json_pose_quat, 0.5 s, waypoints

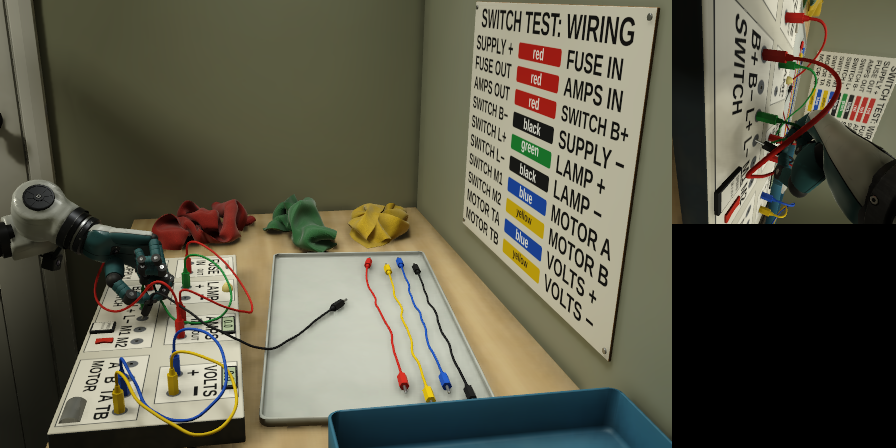R 491 -502 72, 10 -81 -58, 99 13 -1, 0, tips 17 35 106, 20 49 108, 7 45 63, -10 43 56, -22 42 51. Base. Camera 216 -1440 503, 50 81 -31, 85 -53 0
{"arm": {"position": [0.491, -0.502, 0.072], "rotation": [0.342, 0.586, 0.668, -0.306], "gripper": 0.000, "thumb": [0.017, 0.035, 0.106], "index": [0.020, 0.049, 0.108], "middle": [0.007, 0.045, 0.063], "ring": [-0.010, 0.043, 0.056], "little": [-0.022, 0.042, 0.051]}, "base": [0.000, 0.000, 0.000]}

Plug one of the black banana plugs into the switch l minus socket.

{"arm": {"position": [0.487, -0.486, 0.077], "rotation": [0.354, 0.581, 0.662, -0.316], "thumb": [0.018, 0.048, 0.100], "index": [0.022, 0.037, 0.099], "little": [-0.022, 0.042, 0.052]}}
